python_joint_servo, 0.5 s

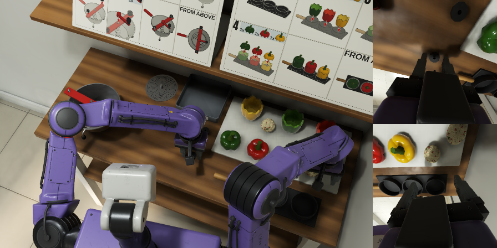R joints 163 -10 -32 115 39 -66 -23, 408 -399 108, 0 0 -100, 0 -100 0, 94. L joints 119 12 64 97 -38 -83 98, 443 -18 30, 0 0 -100, 1 -100 0, 41. Torso joints 615. Base. Camera -131 -185 1268, 48 15 -87, 22 -97 -4
right.servo_j([2.839, -0.172, -0.566, 2.014, 0.680, -1.157, -0.405])
right.gripper.move(0.094)
left.servo_j([2.082, 0.211, 1.125, 1.698, -0.669, -1.450, 1.709])
left.gripper.move(0.041)
torso.move(0.615)
base.move(0.000, 0.000, 0.000)

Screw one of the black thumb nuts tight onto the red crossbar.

right.servo_j([2.838, -0.172, -0.565, 2.015, 0.680, -1.156, -0.405])
left.servo_j([2.043, 0.209, 1.121, 1.703, -0.718, -1.430, 1.720])
left.gripper.move(0.001)
